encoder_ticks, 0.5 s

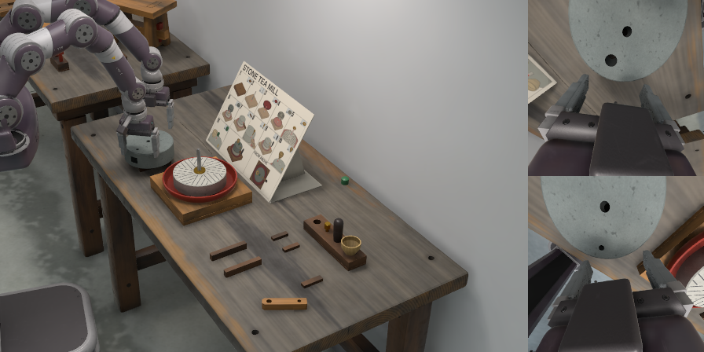R joints -21 35 31 87 4 24 -46, 442 -32 89, 3 4 -100, 90 -44 0, 94. L joints -7 47 22 75 5 38 -113, 518 120 95, -3 -5 -100, -90 44 0, 94. Torso joints 757. Base. Camera 189 -2168 1395, 25 80 -55, 96 -29 0
1804,2450,2405,3039,2098,2318,1520,94,1965,2578,2295,2902,2101,2477,767,94,757,0,0,2048

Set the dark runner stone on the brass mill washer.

1801,2491,2416,3014,2107,2285,1515,94,1962,2613,2306,2885,2104,2446,766,94,758,0,0,2048
